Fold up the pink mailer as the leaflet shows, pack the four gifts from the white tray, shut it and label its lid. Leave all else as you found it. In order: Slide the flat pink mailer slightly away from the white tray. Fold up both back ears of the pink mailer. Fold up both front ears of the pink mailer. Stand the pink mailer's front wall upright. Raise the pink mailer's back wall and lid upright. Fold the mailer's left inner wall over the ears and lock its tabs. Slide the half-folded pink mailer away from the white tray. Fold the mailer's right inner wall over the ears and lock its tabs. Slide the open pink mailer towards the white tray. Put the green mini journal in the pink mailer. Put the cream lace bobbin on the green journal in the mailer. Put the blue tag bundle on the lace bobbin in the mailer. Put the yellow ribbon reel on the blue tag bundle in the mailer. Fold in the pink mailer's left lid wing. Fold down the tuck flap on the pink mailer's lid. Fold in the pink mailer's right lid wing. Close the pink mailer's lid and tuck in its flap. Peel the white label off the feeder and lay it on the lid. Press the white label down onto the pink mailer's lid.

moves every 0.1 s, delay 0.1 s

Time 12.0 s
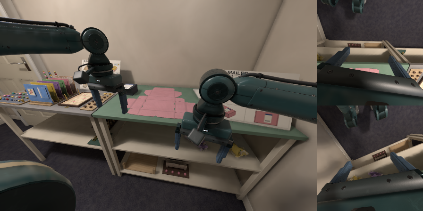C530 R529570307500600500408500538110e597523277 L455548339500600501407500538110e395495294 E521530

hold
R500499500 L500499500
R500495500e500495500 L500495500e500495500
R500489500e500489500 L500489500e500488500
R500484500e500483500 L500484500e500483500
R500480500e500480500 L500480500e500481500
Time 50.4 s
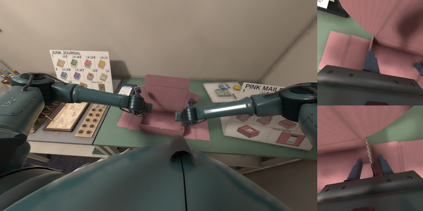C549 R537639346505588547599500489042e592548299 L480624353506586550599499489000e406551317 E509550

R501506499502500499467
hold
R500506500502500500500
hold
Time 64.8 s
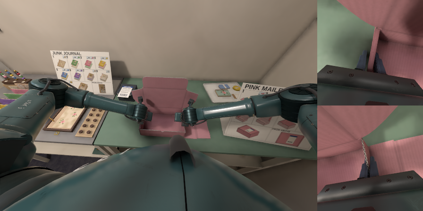C549 R537640346505588548599500490003e592548300 L476638349494589545599512490020e412557319 E509550

hold
L499516501506498502500
hold
hold
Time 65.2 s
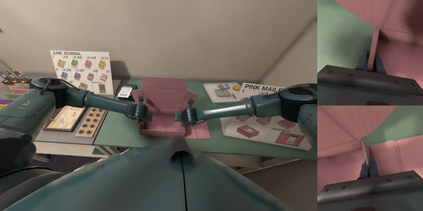C549 R537639346505588548599500490003e592548300 L476638349494590543599512490020e412557319 E509550

L499519502507498503500
L498521502507498504500
L498522501
L499520502507497502530
L500511502507497498500
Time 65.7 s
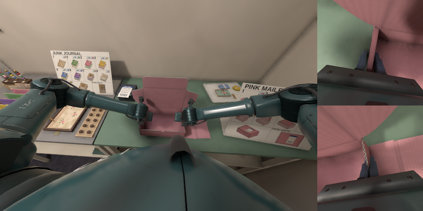C549 R537640346505588548599500490003e592548300 L476638349493590543599513489020e412557319 E509550

L501500502508497494500
L502491502508497493500
L502484502506497492500
L503487502
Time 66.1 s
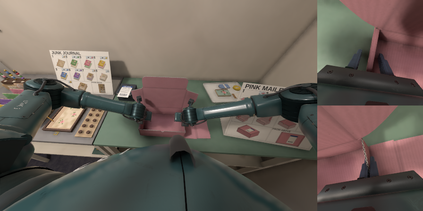C549 R537639345505588548599500490003e592548299 L476636348499589545599505491050e409556317 E509550

L502495502503500498500
hold
hold
hold
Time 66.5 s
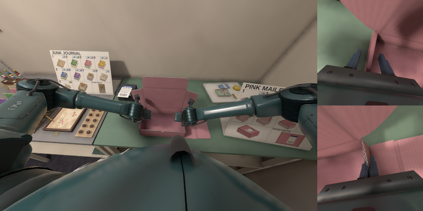C549 R537639346505588548599500490003e592548299 L477633349503588548600500492050e406555316 E509550

hold
hold
L500502500
hold
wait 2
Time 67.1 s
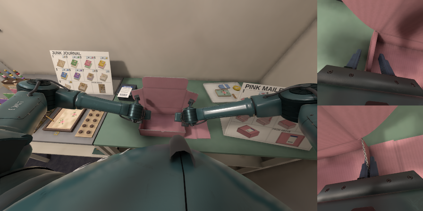C549 R537639346505588548599500490003e592548299 L477633349503588548600500492050e406556316 E509550

R502508501503500500522 L500504501500500500460
R501504501 L499508501500500500460
R501484500 L499510500499500500460e503502501
R501461498503500500484 L500509500500500500465
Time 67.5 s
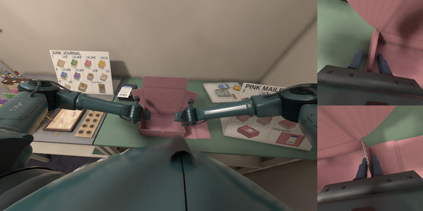C550 R537639345505588548599500489020e592548299 L477635348503588548600500492037e406556315 E509550

R505453498500500500500e513469496 L500505500
R510462494496499500500e514468494
R520479489491499500500
R529494484486499501500 L497504500
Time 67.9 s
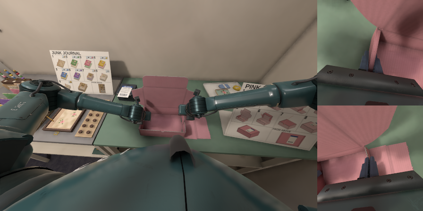C549 R540621343504589545600500490000e598536297 L477636349504588548600500492010e407556316 E509550

R533501483484499501500 L486504500
R532504483484499501500 L473504501
R531511487484499501500 L466504502
R530520491484499501500e508504493 L468503502500500501500e479492487
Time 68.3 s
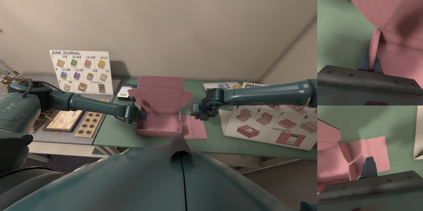C549 R556622335502598520600500492000e609531288 L468636349504588548600500492009e399555312 E509550

R529532495485499501500e501512499 L480503502e488494493
R526537499486499501500 L492503501
R516525500491499501500
hold
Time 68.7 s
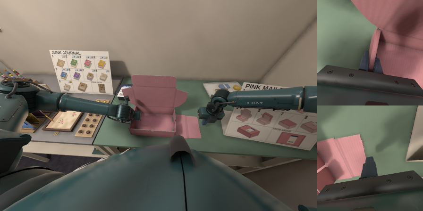C550 R567635333499600501600501493000e609537288 L463636349504588548600500492009e396553310 E509550

hold
hold
R501512501
R502523500499501499500
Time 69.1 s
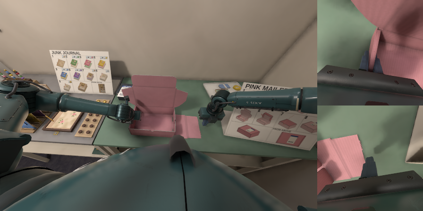C549 R567635333500600501600500493000e609537288 L463636350504588548600500492009e396553310 E509550

R502521500
R500512500
R494505500
R487504500
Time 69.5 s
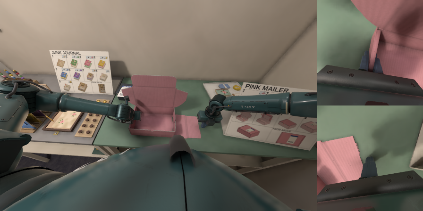C549 R567642334501600500600499492000e607542290 L463636350504588548600500492009e396553310 E509550

R481504501
R479503501
R485500500501500504500
R490496500501500508500
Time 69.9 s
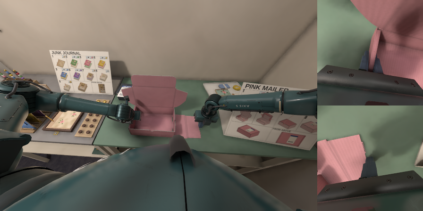C549 R563642334502600500600498492000e604542292 L463636350503588548600500492010e396553310 E509550

R493493500501499513500
R493490500501499517500
R492489500501500518500
R490488501501500517500
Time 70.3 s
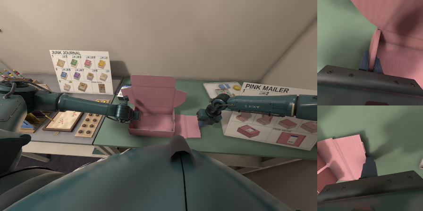C549 R562639334483599501598517492000e610543286 L462636350504588548600500492009e395552310 E509550

R488486501502499515500
R486486501502499514500
R482487501501500513500
R481489501500500511500
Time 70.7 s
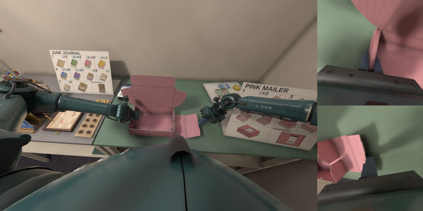C549 R560634334464593503593536493000e616545280 L462636350504588548600500492009e395552310 E509550

R485495501500499507500
hold
hold
hold
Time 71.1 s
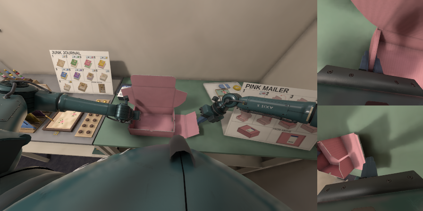C549 R555631334457590503590543493000e616546278 L462636350504588548600500492009e395552310 E509550

R494501500502501503524
R490501500504502506538e503502495
R488499500506503508500
R487497500508504509540
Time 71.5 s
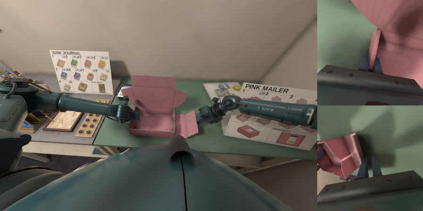C549 R553632334452587508587549493017e617547277 L463636350504588548600500492009e396553310 E509550

R484495501509506511500
R475492502510506513531
R471491504511507516500
R469491506510507518500
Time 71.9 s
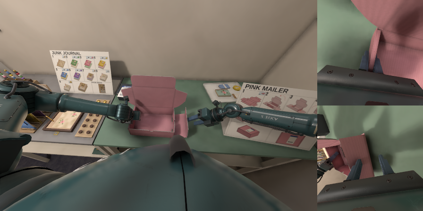C549 R545629335440576525577564493053e620550272 L463636350504588548600500492009e396553310 E509550

R473493506508506511500
R476496504506506503500
R476497501
R479499500501501499500e493506508
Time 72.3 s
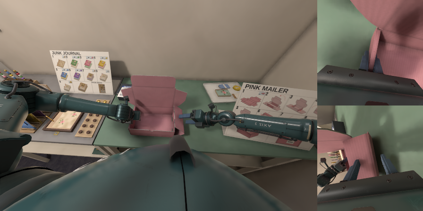C549 R532626337433563539567574495060e617550276 L463636350504588548600500492009e396553310 E509550

R484500501500500498500e497525494
R489502501500501497500e496521496
R485501502500501496496
R478500502499500494500
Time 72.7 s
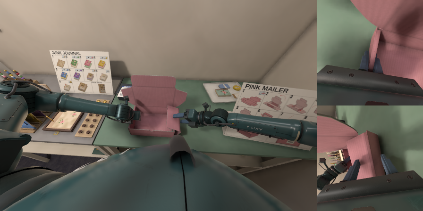C549 R526626337435565540569572495061e616557275 L463636350504588548600500492009e396553310 E509550

R476501502499500489491
R484504503499501480500
R493507504500502475495e474500526
R495507506501501477500
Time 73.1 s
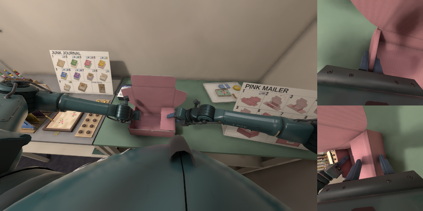C549 R519627338453579539584554493049e609562281 L462636350503588548600500492009e396553310 E509550

R496508506502501480500
R498510506502501482500
R498511506502501483500
R499513507502500483500
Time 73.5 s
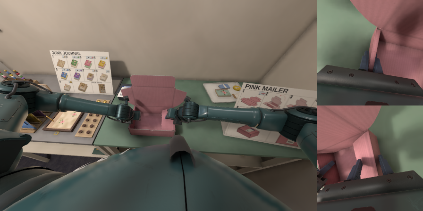C549 R518629341480588542596526492047e598561291 L462636350503588548600500493009e396553310 E509550

R500514506502500482500
R501514506502500482500e469499516
R503513506502500483485
R506509507502500487500
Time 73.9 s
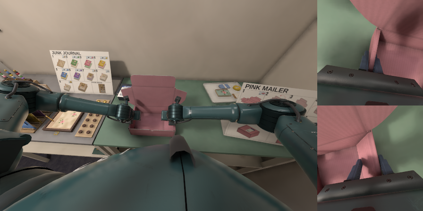C549 R518633343505589545600499492047e585561298 L463636350503588548600500493009e396553310 E509550

R508505506502499492490
R506502504502499499490
R506500503501500504472
R508500501500500507500
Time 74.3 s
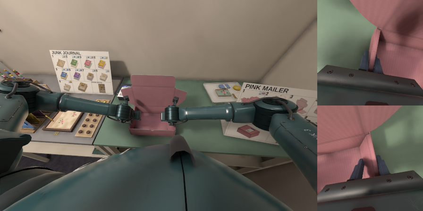C549 R521634344512587548599491492032e582561300 L463636350503588548600500493009e396553310 E509550

R507499501500500507500
R505500501500501503500
hold
hold
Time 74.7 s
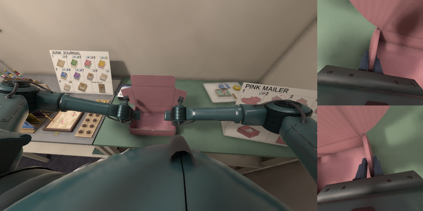C549 R522634344503587549600501492017e588561297 L463636350503588547600500493009e396553310 E509550

hold
hold
R503501501500501498510
hold
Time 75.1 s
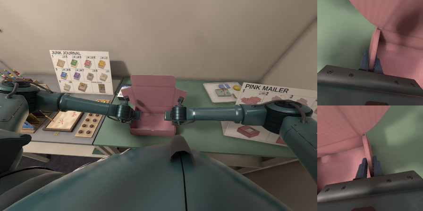C549 R522634344503587549600501492016e588561297 L463636350503588547600500493009e396553310 E509550

hold
hold
R500504500498499498500
R497511500492498494500
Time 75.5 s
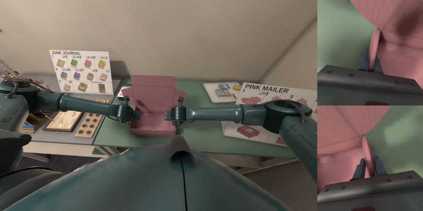C549 R523634344504587549600500492027e588561297 L463636350503588547600500493009e396553310 E509550

R495515500489498492480
R498509500493498497500
R503503499498499503500
R504503499499500505500
